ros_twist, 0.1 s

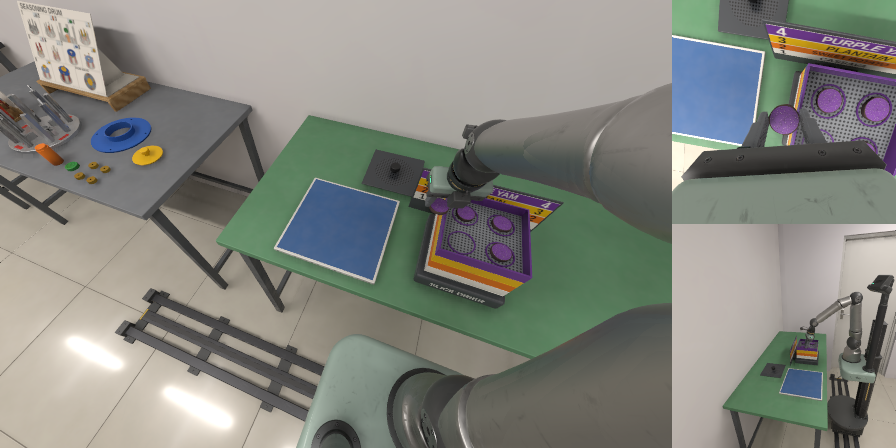R 446 84 214, 29 8 -95, 26 -97 0, 44. Base. Camera -1 175 687, 53 20 -83, 36 -93 0

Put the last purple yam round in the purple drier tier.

twist: {linear: {x: -0.125, y: -0.185, z: 0.005}, angular: {x: 0.00, y: 0.00, z: 0.00}}
gripper: {position: 0.043}
cmd_vel: {linear: {x: 0.000, y: 0.000}, angular: {z: 0.00}}
